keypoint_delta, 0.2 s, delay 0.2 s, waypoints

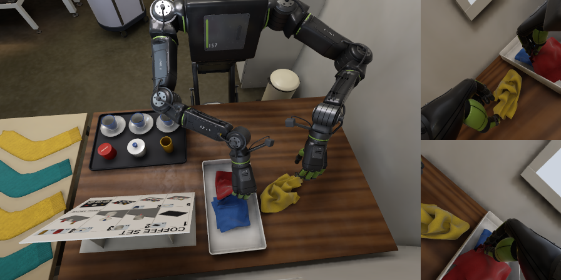R 134 710 144, 3 99 -13, 19 -14 -97, 0, tips 15 40 126, 23 51 126, 3 50 125, -13 47 122, -28 49 109. L 331 677 224, 0 100 1, 8 -1 100, 31, tips 15 -24 124, 21 -70 125, 4 -70 125, -13 -70 122, -27 -72 109. Base. Camera 802, 1 90 44, 100 -1 0

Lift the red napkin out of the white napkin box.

R497495502501499500501499500t502522492i497488495m501495498r500500500l500501500 L501500500t500499500i500499500m500500500r500499500l500500500 B500500500
